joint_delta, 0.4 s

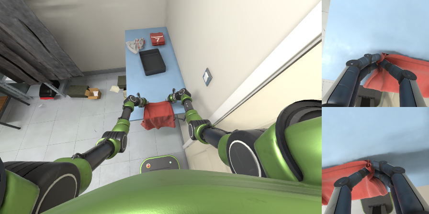R joints 4 20 52 -131 61 -113, 636 -183 883, 30 0 -95, -14 -99 -4, 0, tips 0 -15 143, 12 -2 144, -12 -2 145. L joints -9 20 51 47 -51 78, 633 78 883, 30 1 -95, 15 -99 4, 0, tips 0 15 143, 12 3 143, -12 2 145. Torso joints 836. Base. Head -8 62. Camera 100 -10 1823, 46 -7 -88, -14 -99 0

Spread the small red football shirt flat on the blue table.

R501506488504497489500t500524488i500484491m500481489 L501506488506504488500t500475487i500516490m500519488 B500500500
